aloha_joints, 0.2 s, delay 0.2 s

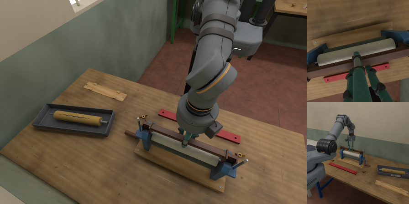R joints 28 -39 51 68 -20 71 -40, 659 16 197, 1 0 -100, 51 -86 0, 33. Torso joints 825. Base. Camera 892 8 690, -54 -27 -80, -41 91 -2
[0.488, -0.679, 0.897, 1.180, -0.342, 1.243, -0.689, 0.25, 0.825, 0.000, 0.000, 0.000]

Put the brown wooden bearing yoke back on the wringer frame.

[0.496, -0.690, 0.928, 1.193, -0.325, 1.189, -0.671, 0.00, 0.825, 0.000, 0.000, 0.000]
